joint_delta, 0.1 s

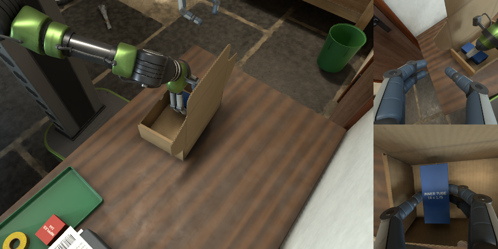R joints -24 13 61 48 -51 82, 546 55 53, 29 11 -95, 5 -99 -10, 44, tips 0 -31 145, 12 31 146, -12 31 146. L joints 19 -13 116 42 -98 19, 492 227 241, 76 -16 -63, -51 -76 -41, 35, tips 0 27 145, 12 -25 147, -12 -26 147. Torso joints 783. Base. Camera 799 -376 745, -27 44 -86, 85 53 1

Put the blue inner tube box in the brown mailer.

R500515447525526461486t500503500i500497500m500497500 Lt500500500i500500500m500500500 B500500500
